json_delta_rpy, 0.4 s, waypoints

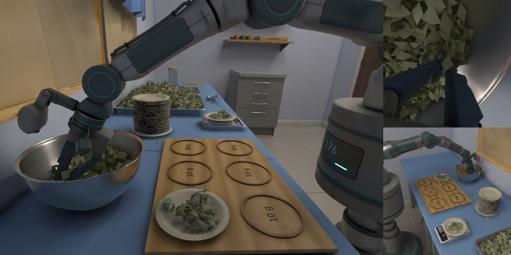R 886 81 57, 47 4 -88, 88 8 47, 7. Base. Camera 617 531 342, -6 -94 -33, -100 5 3

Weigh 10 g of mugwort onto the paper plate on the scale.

{"arm": {"position": {"x": -13.1, "y": -1.8, "z": 66.6}, "rotation": {"roll": 1.0, "pitch": -10.9, "yaw": -0.1}, "grip": 0.09}, "base": {"forward": 0.1, "left": -0.2, "turn_left": 0.0}}
